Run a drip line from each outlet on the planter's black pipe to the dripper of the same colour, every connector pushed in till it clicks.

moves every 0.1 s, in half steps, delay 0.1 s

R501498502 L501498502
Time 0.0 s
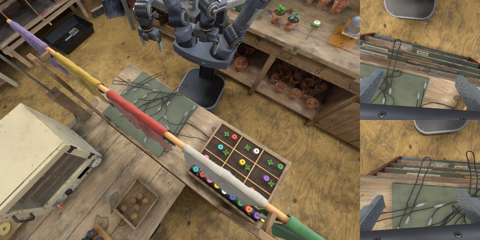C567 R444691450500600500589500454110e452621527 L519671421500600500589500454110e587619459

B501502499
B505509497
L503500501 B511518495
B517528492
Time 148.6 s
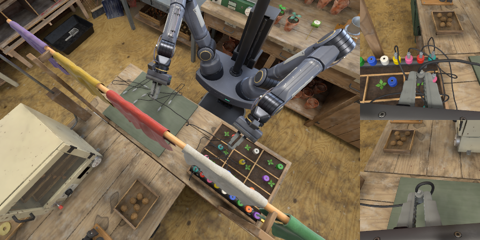C567 R456679352467564431410500543011e495626467 L544679289445563446430500571011e635622370

B501561500
B500555500
B500551501
B500544501
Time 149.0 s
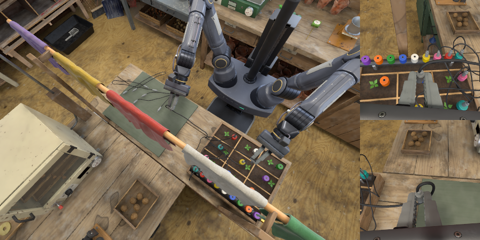C567 R477679337467564431410500543011e516626452 L565679274445563446430500571011e656622355

B501537501
B500531500
B500524500
B500516500
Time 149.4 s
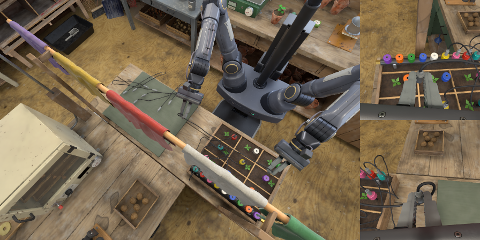C567 R491679327467564431410500543011e529626442 L579679264445563446430500571011e669622346

B500509500
hold
hold
hold
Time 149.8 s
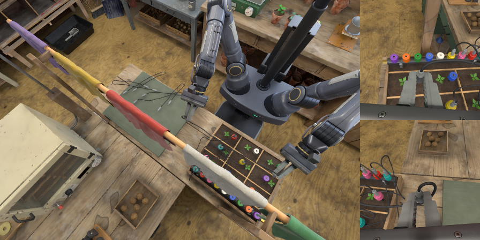C567 R495679324467564431410500543011e533626440 L583679262445563446430500571011e673622343

hold
hold
R510502503 L496502499
R520508503 L483508495
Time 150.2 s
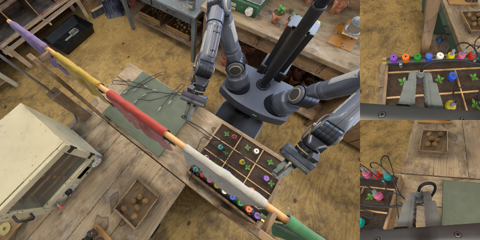C567 R495679325467564431410500543011e534625440 L583679262445563446430500571011e673622342

R546516505 L456516484500504500500
R570526507 L424524472500508500500
R592536508 L397530460500512500500
R603540508 L381534457498516501500
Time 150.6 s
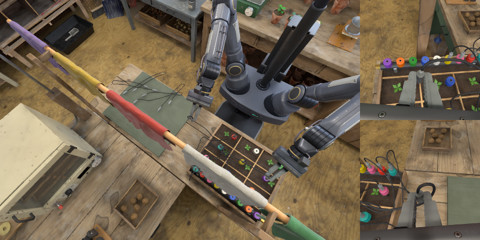C567 R506684325467564431410500543011e544621438 L571683257443564448433500574011e666626326

R598538508 L379546458498518501500
R581534507 L389558461499518503500
R558524507 L411574470501514502500
R534512505 L440578479500510500500
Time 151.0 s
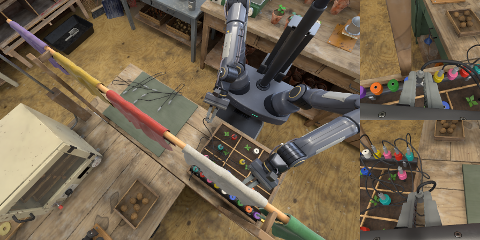C567 R524692326467564431410499543011e558618435 L546694249437564456442500582011e650638306

R515502505 L469558490
R504500505 L488534496498502501500
L498514501
R501498502
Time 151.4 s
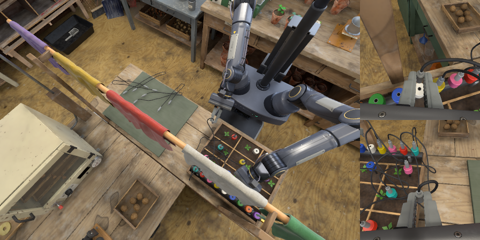C567 R527693327467564431410500543011e559617435 L540705246436564457445500583011e645642302

hold
hold
hold
hold
L499516504502500499500
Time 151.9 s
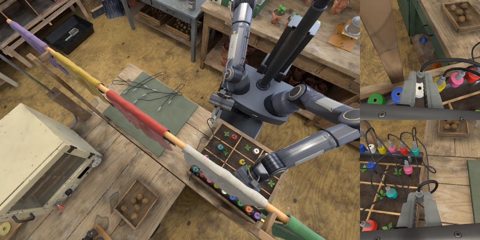C567 R527693326467564431410500543011e559617435 L540706246436564457445500583011e645642302

L498534505503500497500
L498538505
L499530504
L499524504
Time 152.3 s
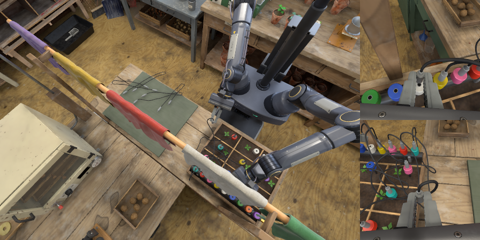C567 R527693326467564431410500543011e559617435 L540712247437565458445500583011e643643301

L501522504
L501522502
L503526501
L503530501501500497500
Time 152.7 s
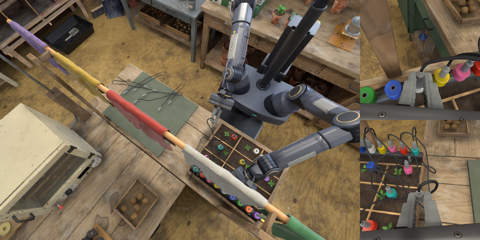C567 R527693327467564431410500543011e559617435 L539716247436564458445500584011e641644301

L503536501
L503530501
L503528501
L503516501
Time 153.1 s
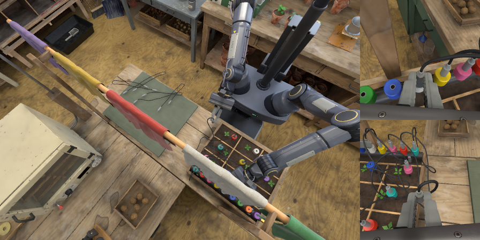C567 R527693327467564431410500543011e559617435 L540717247435563458445500584011e640644301

L503502501
L503500501
hold
hold
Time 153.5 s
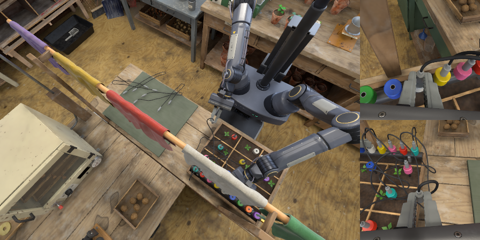C567 R527693326467564431410500543011e559618435 L539717247436565459445499584011e641644301

hold
L501500502499500498510
L501500502499500498509
hold
hold
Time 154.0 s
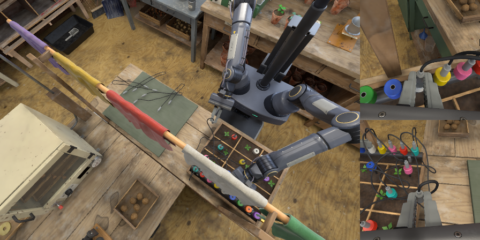C567 R527693327467564431410500543011e559617435 L540718247437565458445500584019e641644301

R503498503 L501496504
R510494499498498501500 L506490506
R521490493497494497500 L515480512498500501500
R546482480493484486500 L531454517494500500500
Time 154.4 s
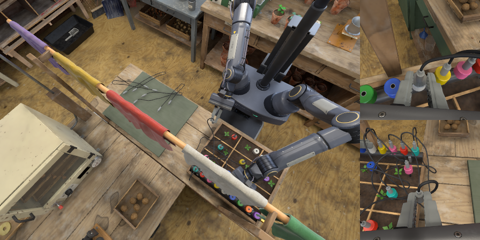C567 R528692326468564430409500542011e558618435 L540717247437566458445500584020e642643302

R568472472488476472500e383528522 L544428523487500500500
R578470468490474472500e361542509 L558406520484498502500
R578474468495476479500e378544484 L572396513481496500500
R590480462499476490500e400536452 L599402497474494492500
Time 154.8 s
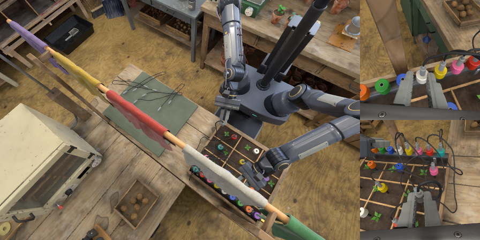C567 R539688321486563423406516529011e541622438 L548704251437562453445506583020e649635310

R593480458500480500500e436522432 L615422483465496480500
R590484460501486508500e468510420 L617452476461504463500
R588490460500492513500e483506410 L611476473458510447500
R587500459496498514500e494506394 L607490473456514437500
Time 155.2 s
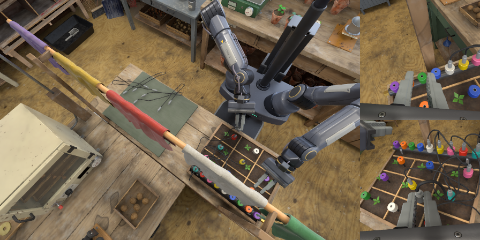C567 R557684312499563422403518516011e525627426 L570688248445557439446532578020e663626325

R588512456493504515500e509508376 L604498472459516432500
R588530456493510517500e529514360 L615502470464514428500
R583556458495516517500e549524349 L627504470470512426500
R568576465500516511500 L630500473475506430500
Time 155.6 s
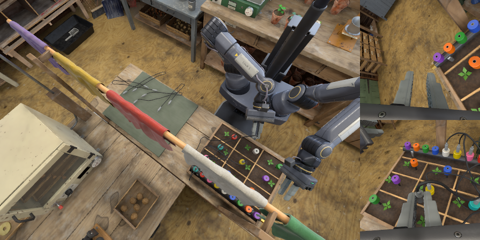C567 R575688302490561421402507518011e527629400 L593687241466558426481573566020e668624333

R547586477506512506500 L622490478483500445500
R524574489510508503500 L595486488488496466500
R508548499509504501500 L557486495494494483500
R503524501 L527492499
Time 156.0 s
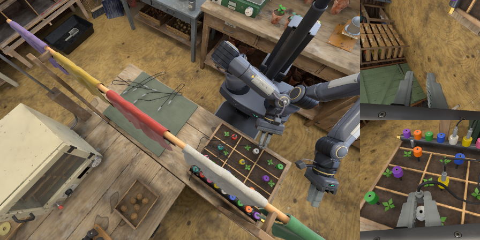C567 R585704296479562425404500528011e536636377 L618686236487556418513583555020e672622340

R499508503 L507496502
R499502503502500499500 L501496504498498501500
hold
hold
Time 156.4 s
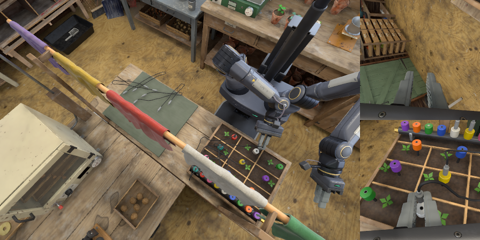C567 R585708296478564427404500528011e537637375 L622685235491556417514583554020e672622341

hold
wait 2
L497498503
hold
L497498503
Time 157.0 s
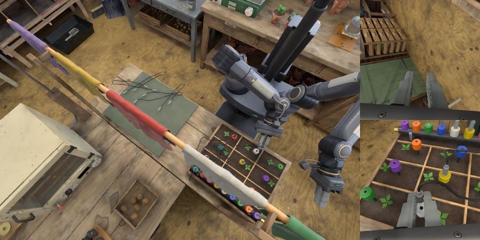C567 R585708296478565427404500528011e537637375 L621685236491555417514583554020e672622341

hold
hold
R499516504
R501534504
R501540502e498520475
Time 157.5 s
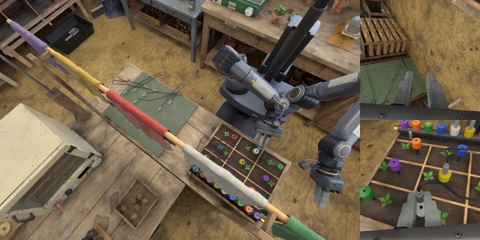C567 R585710296478565427404500528011e537637374 L621685236491555417514583554020e672622340

R501530502
R499524504
R499522504
R499522503
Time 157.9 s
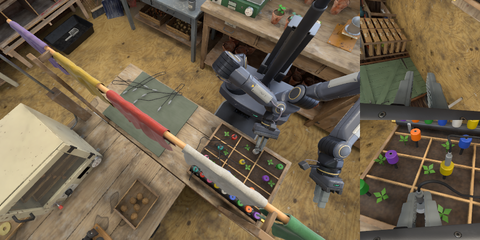C567 R586717296478565427404500528011e537641370 L621685236491555417514583554020e672622340

R499526503
R499530503
R499530503
R499532503506500498500
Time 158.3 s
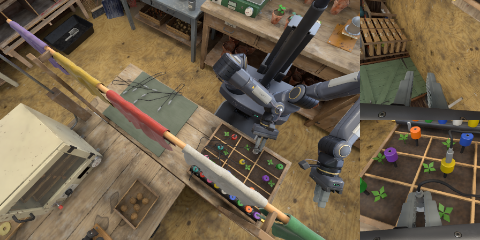C567 R586719296478562425404500528011e538642368 L621685236491555417514583554020e672622340

R499530503
R499516503
R499504503
R499500503
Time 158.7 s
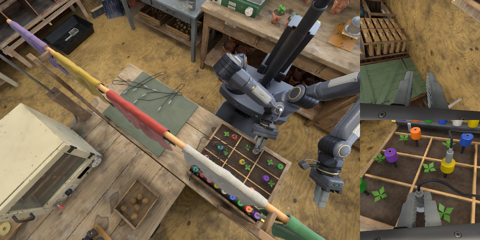C567 R586719296478563426404500528011e538642368 L621685236491555417514583554020e672622340

hold
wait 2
R499500504502500499510
R499500504502500499509
hold
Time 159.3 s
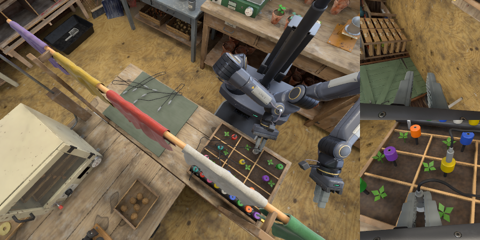C567 R586719296479565427404500528011e538642369 L621685235491555417514583554020e672622340

hold
hold
R501492508498498501500
R504480518494496502500
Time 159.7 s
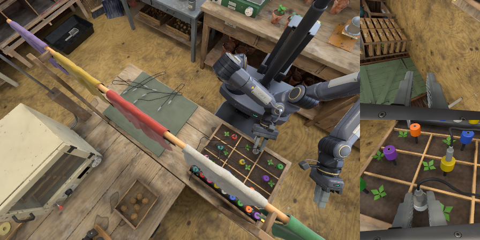C567 R585719296479565427404500528020e537642369 L621685236491555417514583554020e672622341

R508452533489492506500e495474534
R505424545484488510500e493460558
R488398551477490512500e490448584
R469384549470498513500e489444608
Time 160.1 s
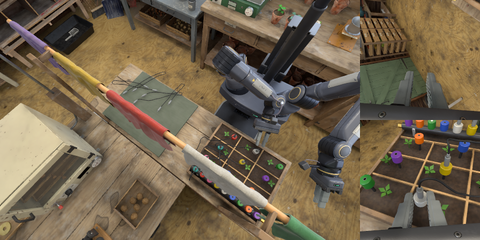C567 R587708303481557420402497522020e536633381 L621685236491555417514583554020e672622341

R438388547475510507500e485450624
R413406543483522495500e482460634
R396430541495534468500
R394458537503540442500
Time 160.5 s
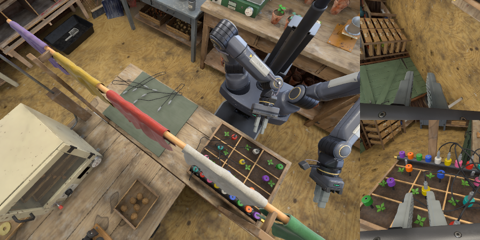C567 R575688311474544414404498529020e534626401 L621685236491555417514583554020e672622341

R406474533503542429500
R413480531497542427500
R415484530490544425500
R411484529483546428500
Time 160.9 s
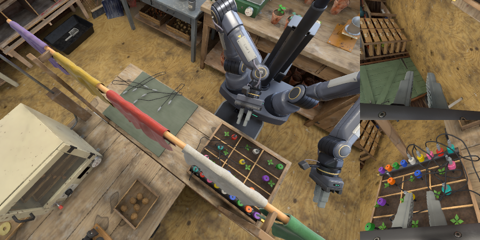C567 R555681318473557422426539554020e538622430 L621685236491555417514583554020e672622340

R407482531477548434500
R401478533470550440500
R402472535469548456500
R413468535475540473500
